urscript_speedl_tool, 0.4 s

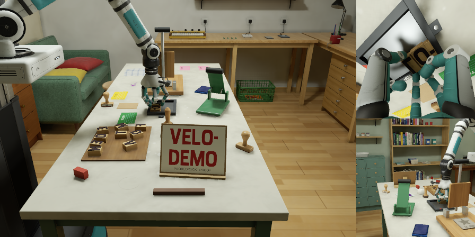R -125 521 1362, 0 100 0, -100 0 3, 33, tips 0 -44 147, 25 -8 109, 8 12 147, -8 13 147, -25 -8 108. Base. Camera 558, 0 40 91, 100 0 0

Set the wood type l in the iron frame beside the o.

speedl(in_tool([0.003, 0.004, 0.001, 0.00, 0.00, 0.00]), a=5)
rq_move(227)
set_thumb([0.000, 0.000, 0.000])
set_index([0.000, 0.000, 0.000])
set_middle([0.000, 0.000, 0.000])
set_ring([0.000, 0.000, 0.000])
set_little([0.000, 0.000, 0.000])
set_base([0.000, 0.000, 0.000])
